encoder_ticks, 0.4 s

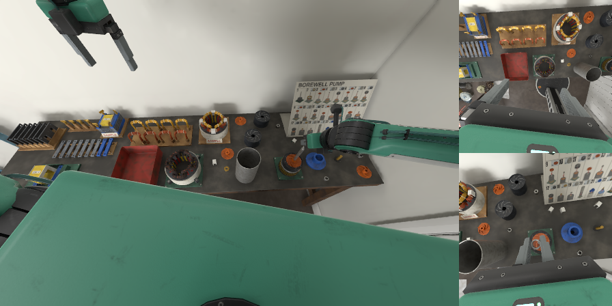R joints 98 60 -118 133 47 -58 -109, 507 -228 253, 49 14 -86, 28 -96 0, 20. L joints -16 121 30 114 122 -88 36, 460 385 526, 0 0 -100, 0 -100 0, 110. Torso joints 755. Base. Camera 120 12 749, 49 9 -86, 18 -98 0
3157,2730,704,3557,2583,1387,807,20,1870,3428,2390,3341,3437,1050,2453,110,755,0,0,2048

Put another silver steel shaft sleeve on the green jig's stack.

3143,2733,700,3544,2567,1398,807,11,1870,3428,2390,3342,3436,1049,2453,110,755,0,0,2048
